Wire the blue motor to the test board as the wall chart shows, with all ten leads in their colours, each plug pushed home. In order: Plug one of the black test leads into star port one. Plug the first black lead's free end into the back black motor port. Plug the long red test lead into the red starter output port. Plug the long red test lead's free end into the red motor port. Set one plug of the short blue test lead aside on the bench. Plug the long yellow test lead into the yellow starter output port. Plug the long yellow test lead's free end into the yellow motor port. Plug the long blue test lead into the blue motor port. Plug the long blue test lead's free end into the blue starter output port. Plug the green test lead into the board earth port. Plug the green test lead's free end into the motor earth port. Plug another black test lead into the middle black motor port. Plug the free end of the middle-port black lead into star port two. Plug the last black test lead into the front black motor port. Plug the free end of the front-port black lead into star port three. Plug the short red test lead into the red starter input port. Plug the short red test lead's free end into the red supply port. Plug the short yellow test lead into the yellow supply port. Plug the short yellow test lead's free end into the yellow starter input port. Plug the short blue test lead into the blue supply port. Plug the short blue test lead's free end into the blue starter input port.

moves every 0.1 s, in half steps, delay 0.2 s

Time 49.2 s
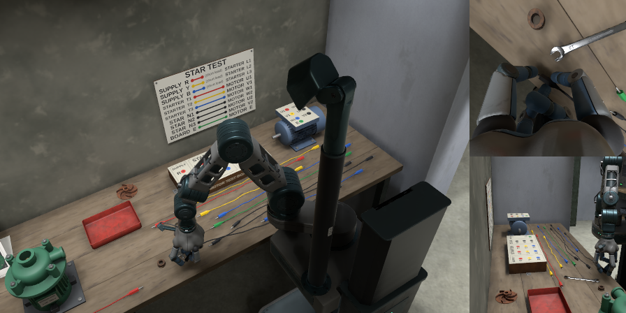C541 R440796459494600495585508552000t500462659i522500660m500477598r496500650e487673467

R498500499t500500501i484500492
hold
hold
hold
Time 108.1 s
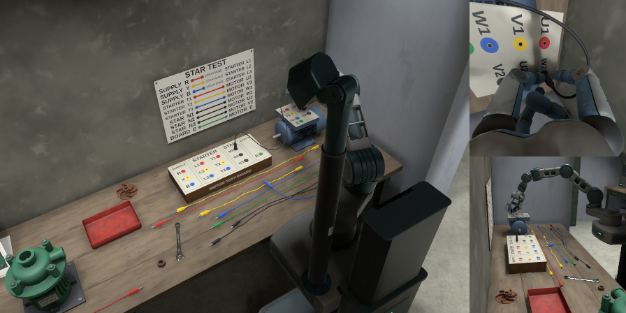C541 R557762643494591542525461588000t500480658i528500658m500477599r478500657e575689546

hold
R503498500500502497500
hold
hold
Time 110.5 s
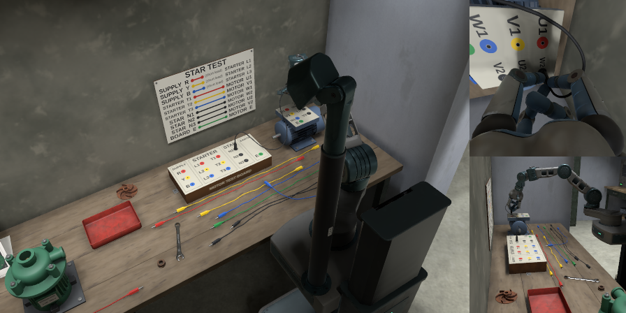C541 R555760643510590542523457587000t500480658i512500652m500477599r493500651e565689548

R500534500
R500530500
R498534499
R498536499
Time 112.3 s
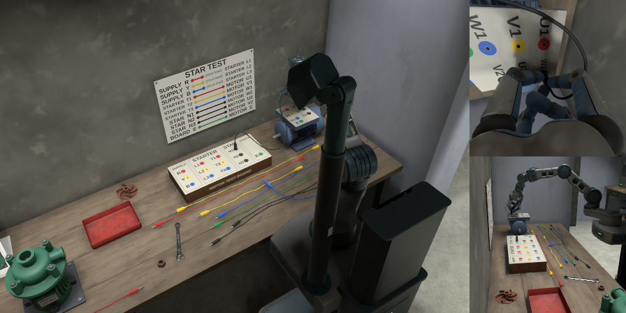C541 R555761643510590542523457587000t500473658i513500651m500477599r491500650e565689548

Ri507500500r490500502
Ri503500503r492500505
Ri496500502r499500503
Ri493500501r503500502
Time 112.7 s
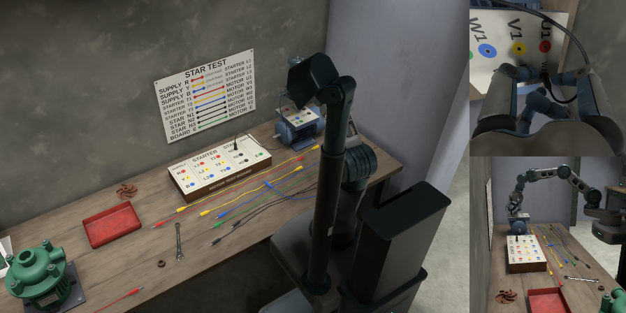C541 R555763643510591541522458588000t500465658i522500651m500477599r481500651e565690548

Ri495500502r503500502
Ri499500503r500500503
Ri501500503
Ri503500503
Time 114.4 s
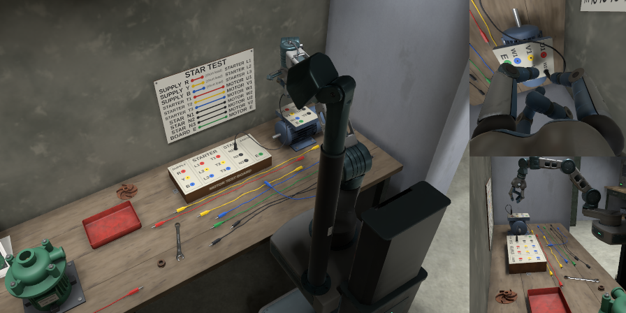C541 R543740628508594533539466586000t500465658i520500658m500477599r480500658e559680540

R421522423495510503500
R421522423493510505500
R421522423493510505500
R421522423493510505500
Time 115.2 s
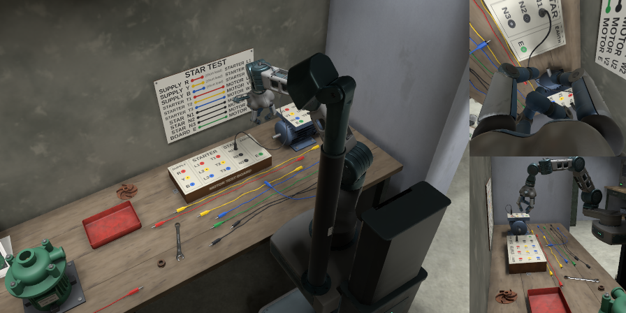C541 R509749595507596525553475581000t500465658i520500658m500477599r480500658e550677525

R421522423495510503500
R421522423495510503500
R421522423495508503500
R422520425493508505500
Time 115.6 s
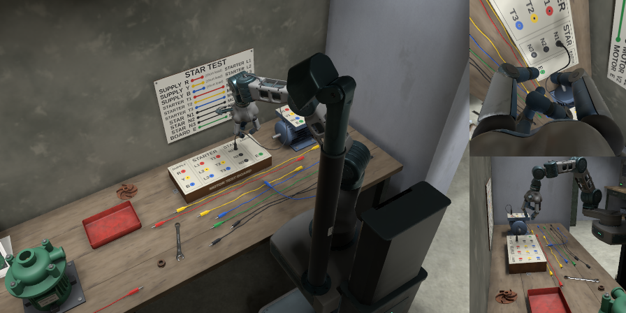C541 R493754579506598521560480577000t500465658i520500658m500477599r480500658e542678521

R424522423493510505500
R421522423495510503500e454528483
R421522423495510503500
R422522425495510503500
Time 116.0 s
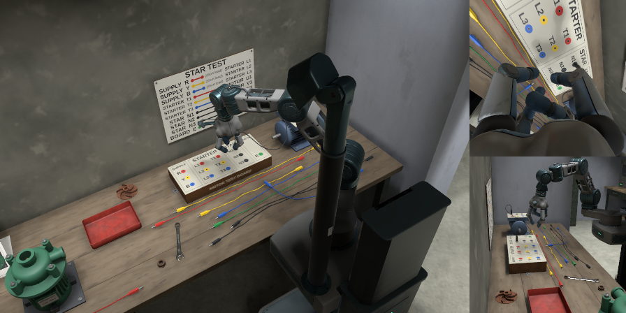C541 R476758562504598517566484573000t500465658i520500658m500477599r480500658e533681517

R422522425495510503500
R421522423495510503500
R424522423495510503500
R422522425493510505500
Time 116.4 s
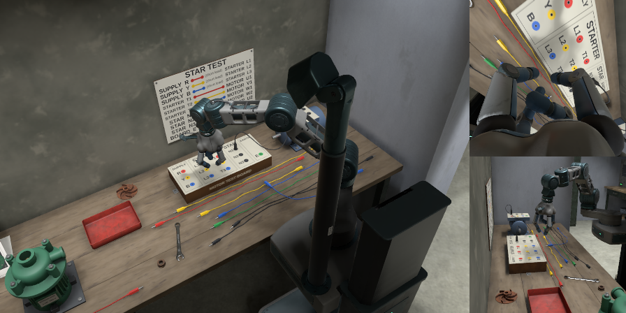C541 R459763546504599513572488568000t500465658i520500658m500477599r480500658e522687513

R422522425493510505500
R422524425495510503500e441546477
R422526425495510503500
R424532426495510503500
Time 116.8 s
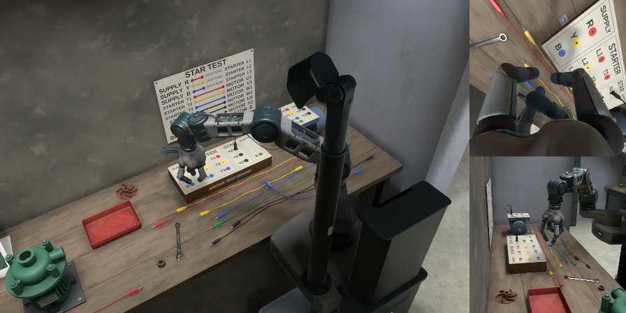C541 R442768529503600508577493563000t500465658i520500658m500477599r480500658e509693509

R428542430495510503500
R430556434495510503500
R435564438495510503500
R439566442495510503500
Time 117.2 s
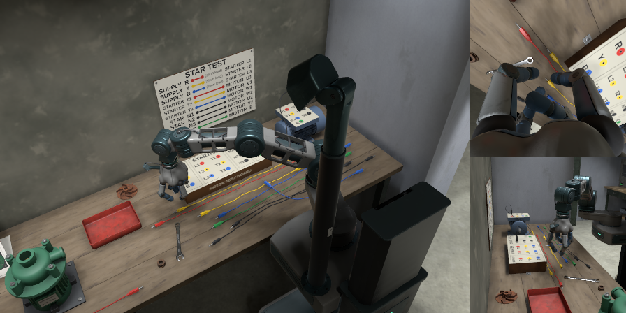C541 R426775513502600505582496557000t500465658i520500658m500477599r480500658e496704504

R453554456495508503500
R469536472495506503500
R486516488
hold
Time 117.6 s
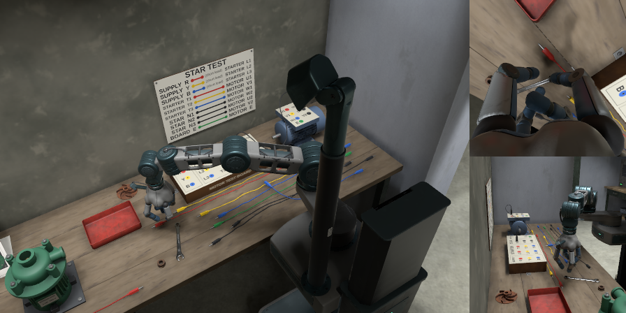C541 R413788501501600501586498551000t500465658i520500658m500477599r480500658e484716500

R500500500
hold
hold
hold
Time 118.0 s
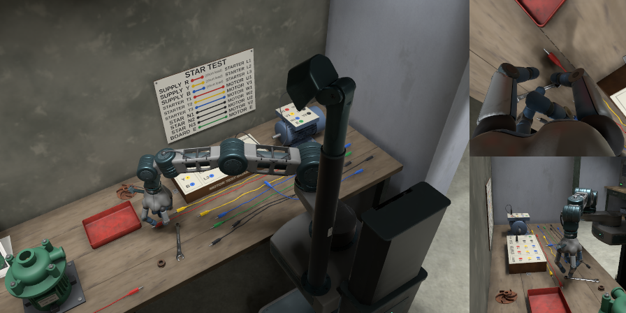C541 R411790499500600500587500550000t500465658i520500658m500477599r480500658e483717500

hold
R490512512499498504500
R481528523498498506500
R475542534496500507500
R475550534495500509500
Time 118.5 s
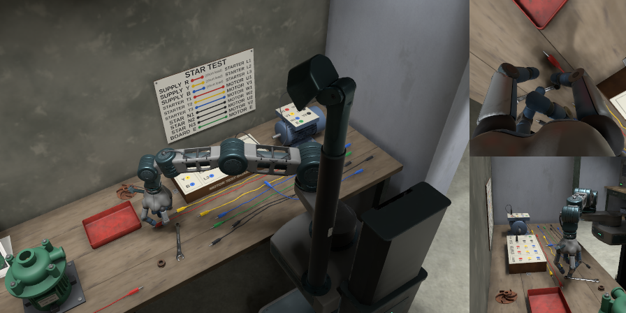C541 R410792500498600499586502550000t500465658i520500658m500477599r480500658e483718500

R484542523496498507500e497532519
R495532509
R500522500
R500516500
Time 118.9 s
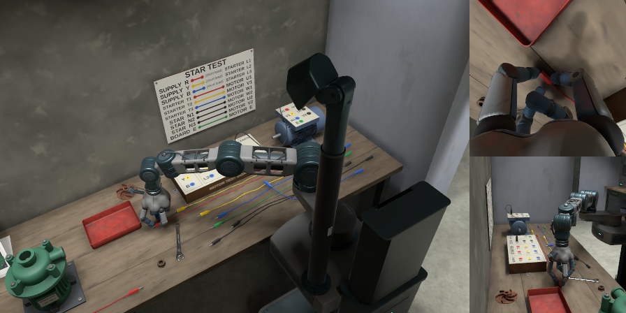C541 R405801506494600497586507551000t500465658i520500658m500477599r480500658e480724504

R500510500
R502510501t500501499
hold
hold
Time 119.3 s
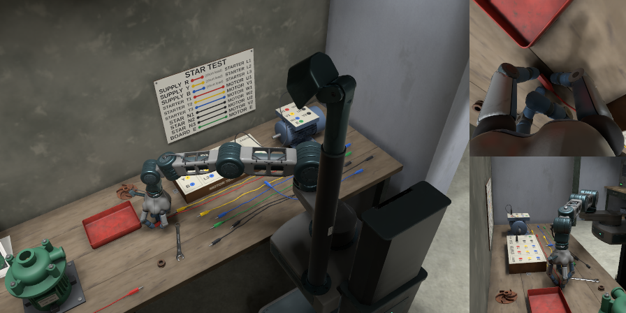C541 R405804506493600497586508551000t500465658i520500658m500477599r480500658e480726505

hold
Rt500496501i495500500r507500500
Rt500494502r515500494
Rt500492502
hold
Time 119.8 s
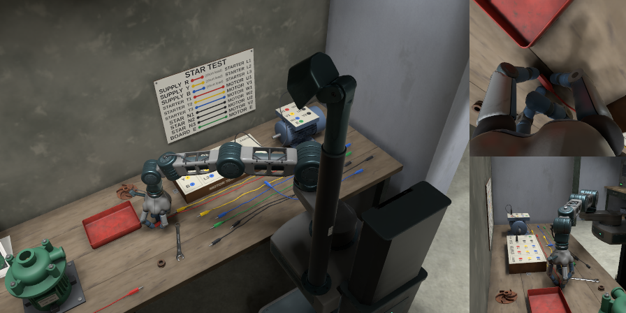C541 R405804506493600496586508551000t500464657i518500658m500477599r483500658e481726505

Rt500499500i497500500
Rt500504499i496500499
Rt500505499i495500499
Ri494500498
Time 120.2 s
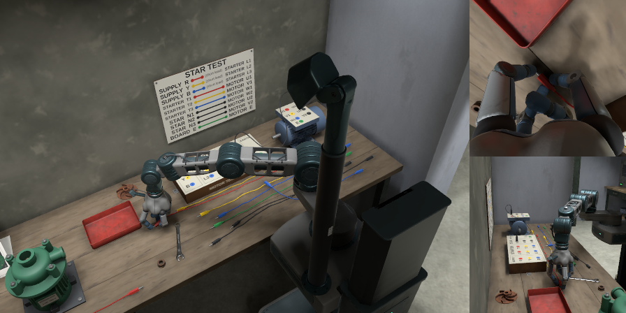C541 R405804506493600497586508551000t500458659i517500658m500477599r489500655e481726505

Ri493500497
Ri493500496
Rt500502499i492500495
hold
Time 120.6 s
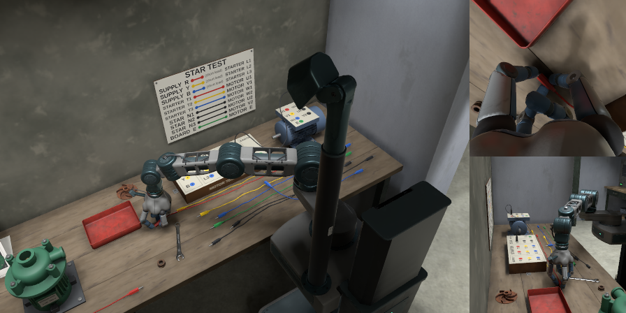C541 R405804506493600497586508551000t500462658i517500658m500477599r489500655e481726505

Rt500503499i491500495r512500494
Ri490500495r515500491
Rt500504499i489500495
Rt500504500i488500495
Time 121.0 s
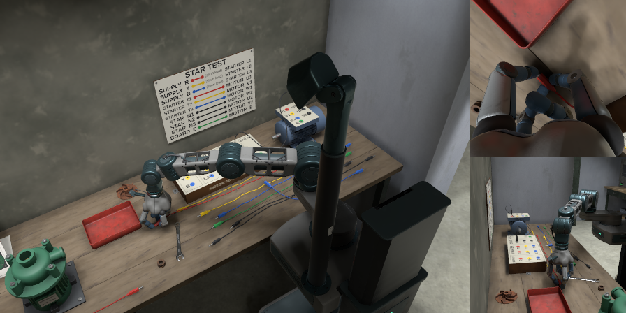C541 R405804506493600497586508551000t500463657i517500657m500477599r490500654e481726505

Rt500504500i488500496
Ri489500497
Rt500503500i488500496
hold
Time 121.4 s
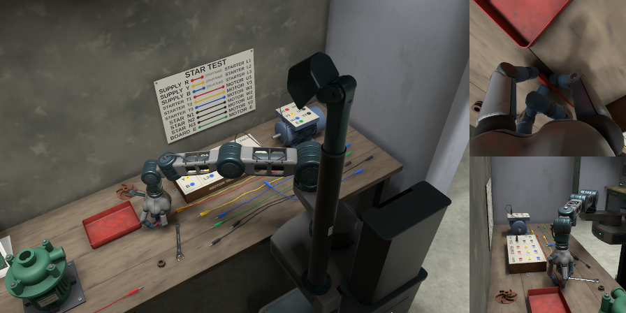C541 R405804506493600497586508551000t500464658i517500658m500477599r491500653e481726505

hold
hold
R502492501
R500472500500502497500
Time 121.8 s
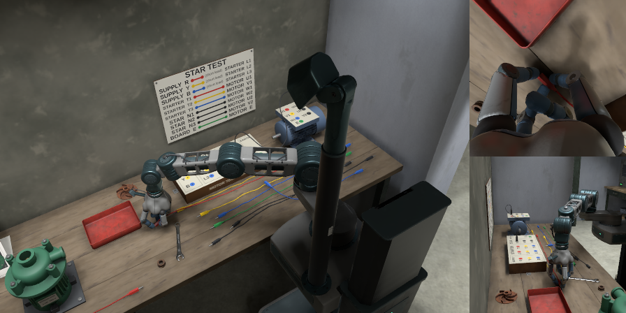C541 R405804506493600497586508551000t500465658i517500659m500477599r491500653e481726505

R497456500500502497500t500496500i497500497
R498456499t500494499i497500497
R500474500498500499500t500492499
Rt500497500i491500495
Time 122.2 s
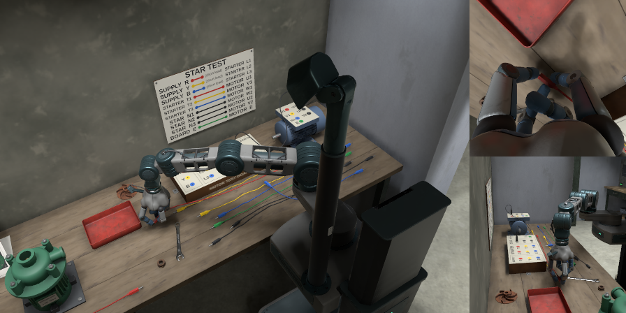C541 R405797506494600497586507550000t500464658i521500660m500477599r495500651e480723505

Rt500502501i485500494
Rt500504501i484500493
hold
hold
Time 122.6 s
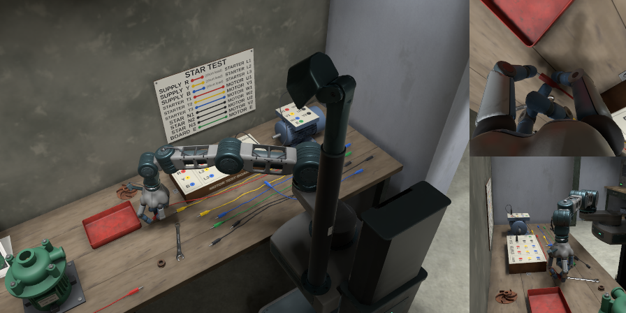C541 R405795506494600496586507550000t500460658i522500660m500477599r497500650e480721505

hold
hold
hold
hold
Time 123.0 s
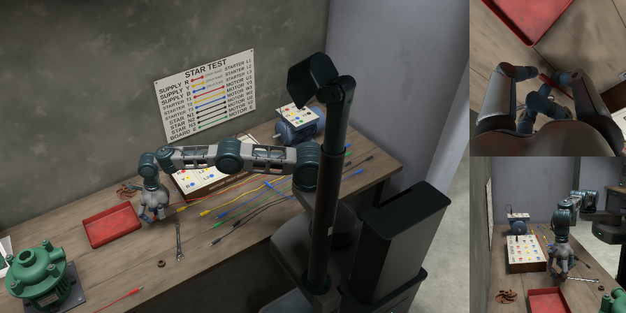C541 R405795506495600496586507550000t500462658i522500659m500477599r497500650e480721505

hold
Rt500503499r505500498
Rt500510503r514500489
hold
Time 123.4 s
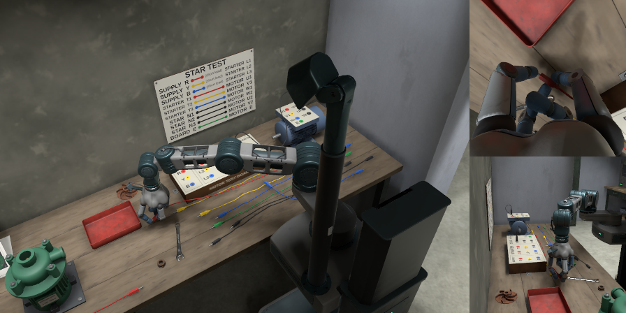C541 R405795506495600496586507550000t500462658i522500659m500477599r497500650e480721505

Rt500510503
Rt500510502r511500492
Rt500515499i484500493r509500494
Rt500522493
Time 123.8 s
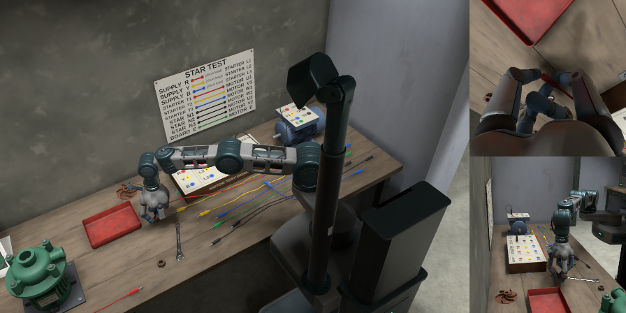C541 R405795506495600496586507550000t500471662i522500660m500477599r499500648e480721505

hold
Rt500500496
Rt500490498
Rt500490498
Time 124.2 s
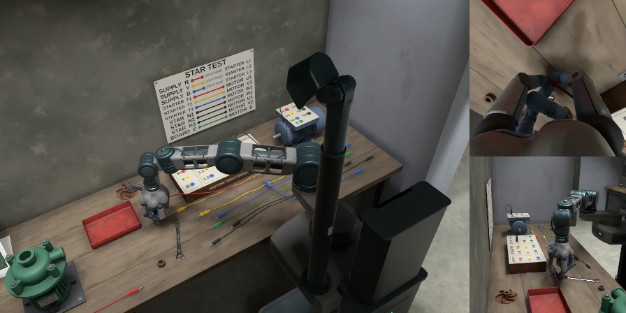C541 R405795506495600496586507550000t500487659i523500660m500477599r501500647e480721505

Rt500496499
Rt500503500
Rt500506501
hold
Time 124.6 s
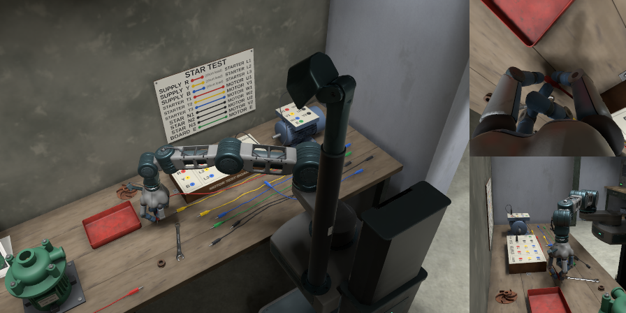C541 R405795506495600496586507550000t500478657i523500660m500477599r501500647e480721505

hold
hold
R500484500502496501500e506504499
R500466497505490504500e511496493
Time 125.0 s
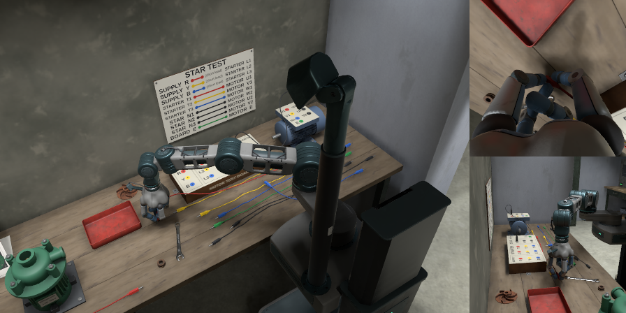C541 R405795506495600496586507550000t500483658i523500660m500477599r501500647e480721505

R496446486508482506500
R497434479512476507500
R522430495514472509500
R555434522514474509500
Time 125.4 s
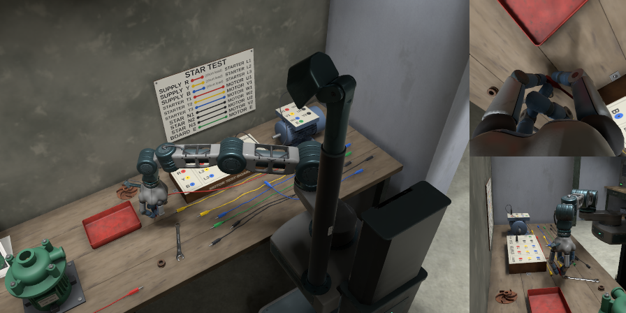C541 R404787504491600499581508559000t500484658i523500660m500477599r501500647e482720503

R575440544513476506500
R580448548512476505500
R580452548513476503500
R581452552513478503500
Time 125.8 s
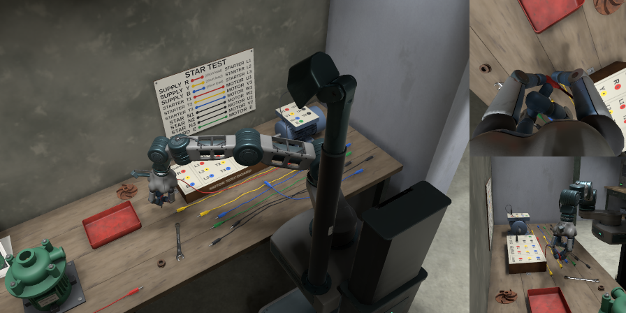C541 R416774510484599507568506574000t500484658i523500660m500477599r501500647e495709502

R580454554513478503500
R578460560513476503500
R577466567515476504500e586466507
R573474574516478503500e580470507
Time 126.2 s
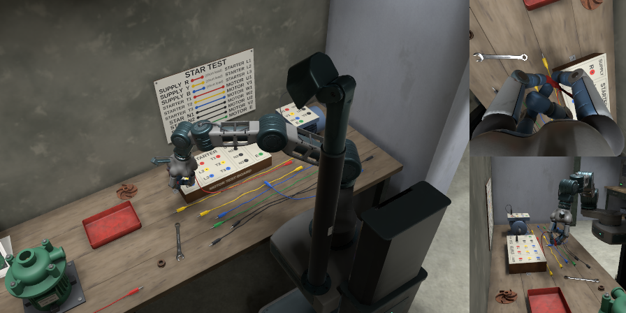C541 R433764521479597513554500584000t500484658i523500660m500477599r501500647e515698503

R568482580514478502500e569472514
R563490584514478502500e564480514
R559496588514480502500e557486516
R558500587514478502500
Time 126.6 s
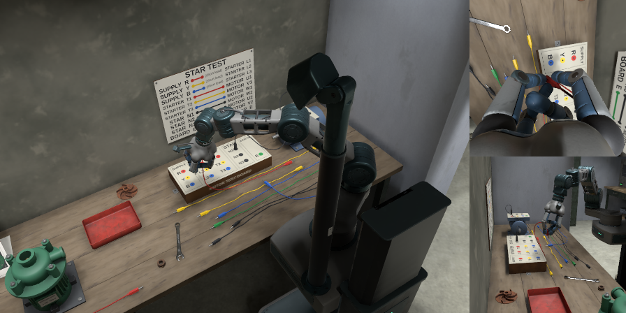C541 R448759537474594520539492592000t500484658i523500660m500477599r501500647e532690505

R556504591514478502500
R556508591516480503500
R551516592517480501500
R544526591517478501500
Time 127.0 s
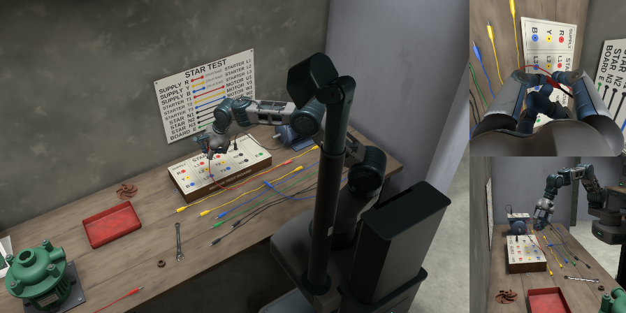C541 R460759557469592525524482595000t500484658i523500660m500477599r501500647e543688509

R535542589517478501500
R530554582517480501500e513536532
R520560561518480500500e508534522
R511558540518480500500e505530512
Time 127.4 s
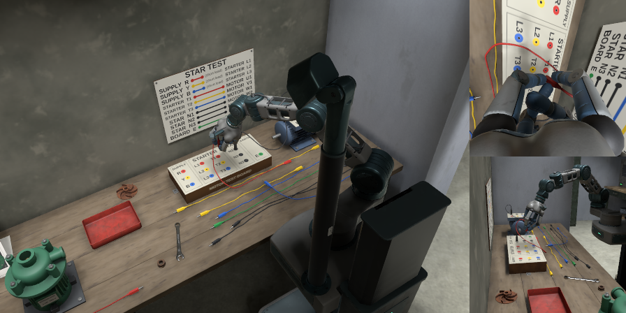C541 R469766576464588531508470595000t500484658i523500660m500477599r501500647e550689515

R503546518514486502500
R501528506510490501500
R500514497
hold
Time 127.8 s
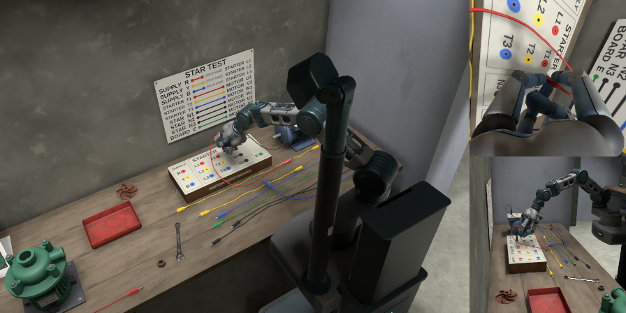C541 R471777584459584536497459591000t500484658i523500660m500477599r501500647e551696519

hold
hold
hold
hold
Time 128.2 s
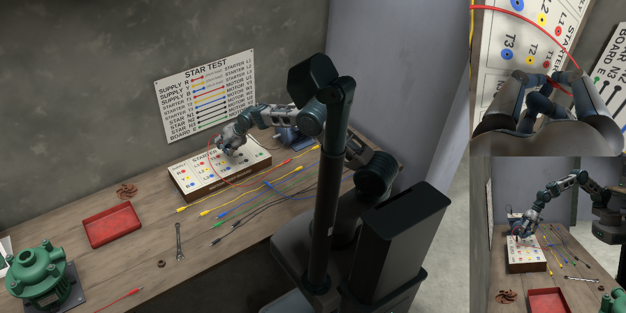C541 R471778583459584537495458591000t500484658i523500660m500477599r501500647e551696519

hold
hold
hold
R499500502
hold
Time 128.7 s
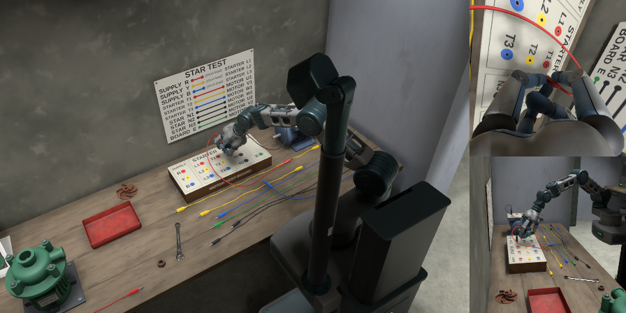C541 R471778583459584537495458591000t500484658i523500660m500477599r501500647e550696519

hold
hold
hold
hold
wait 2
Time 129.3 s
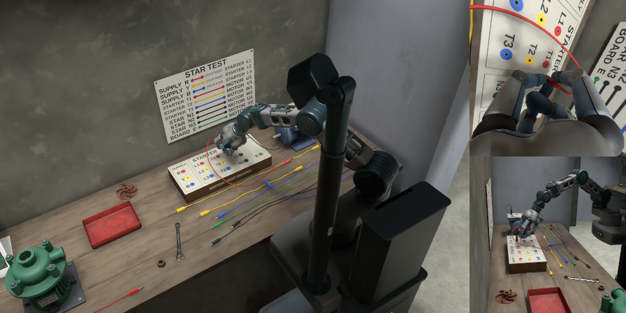C541 R470778583459584537495458591000t500484658i523500660m500477599r501500647e550696519

R490506499499500504500
R480512502496500507500
R472518503495500509500
R471520504494500508500
R481520505
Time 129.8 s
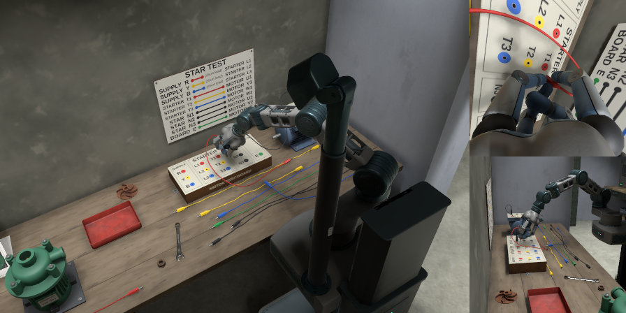C541 R468779584457583536496459591000t500484658i523500660m500477599r501500647e550698520

R492516506
R499510504
R499508504
R499508504
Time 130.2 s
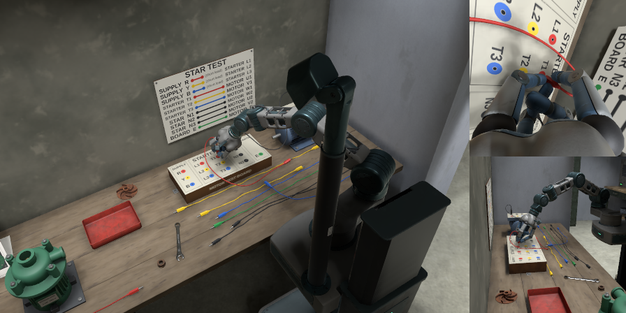C541 R464783585454583533498462592000t500484658i523500660m500477599r501500647e547701523

R500508503
R502508501
R500512500500500500500
hold
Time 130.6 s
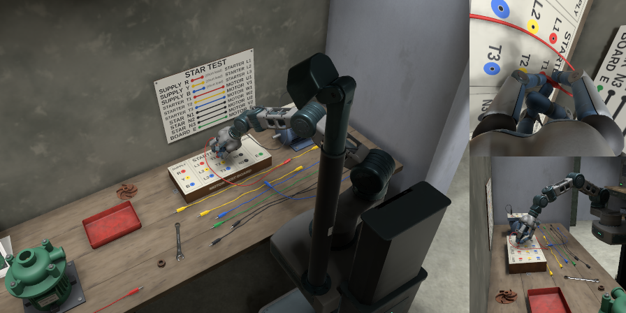C541 R464784585454582533498461592000t500484658i523500660m500477599r501500647e547702524

hold
Rt500501500
Rt500502499
hold
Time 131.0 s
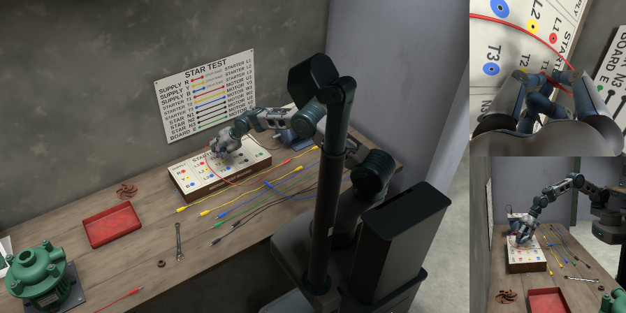C541 R464784585453582534498461592000t500484658i524500660m500477599r502500646e547702524

Rt500503499
R500508500
R501498498503502500500
R504488498506504499500
R519478493507504501500
R536476488507504501500
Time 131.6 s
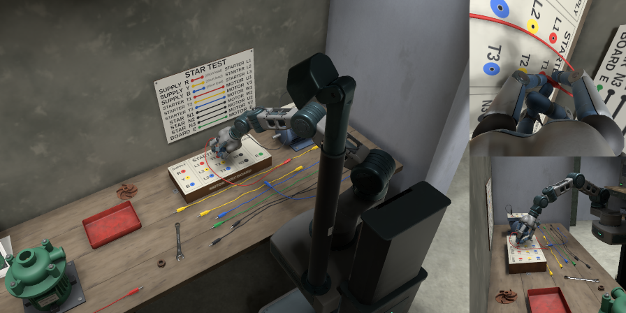C541 R464784585454582535499460592000t500485657i524500660m500477599r501500647e547702523

R537484490506504502500
R525490492504502501500
R511496496
hold
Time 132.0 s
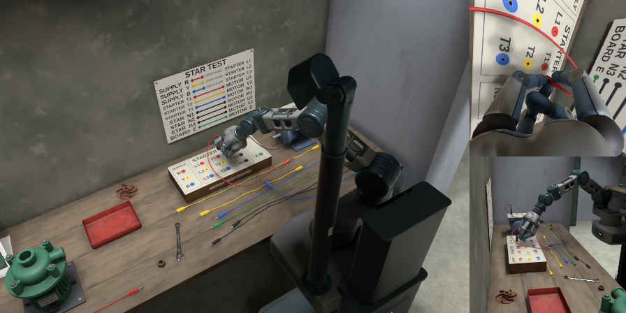C541 R470780584454579540502456590000t500485657i524500660m500477599r501500647e551697518

hold
hold
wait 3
R489502501498500499500
R477504499
